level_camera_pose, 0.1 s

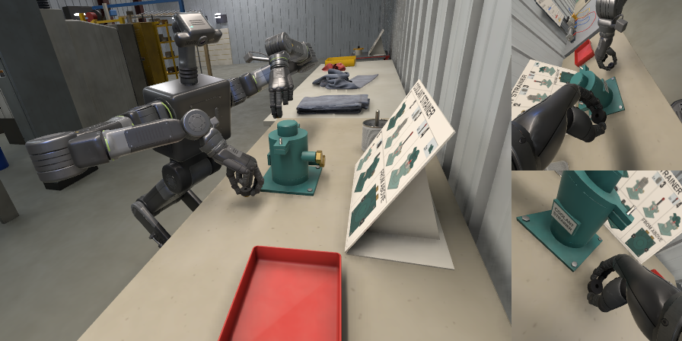R -68 400 719, 0 100 1, 99 0 -14, 24, tips 15 27 124, 24 66 126, 6 67 125, -10 42 56, -22 42 51. L 45 261 971, 0 100 0, 9 0 100, 25, tips 15 -27 124, 23 -66 125, 6 -67 125, -10 -43 55, -22 -42 51. Base. Camera 436, -4 43 90, 99 10 0
R483600430500600501599500486024t500500500i500500500m500500500r500500500l500500500 L511565493500600500509500600025t500500500i500500500m500500500r500500500l500500500 B500500500

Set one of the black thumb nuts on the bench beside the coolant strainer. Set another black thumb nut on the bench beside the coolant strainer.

R483605430500600500599500486010t501514496i499492498m500493498l501499500 L509574497500600500524500597010t501488497i499507498m500506498
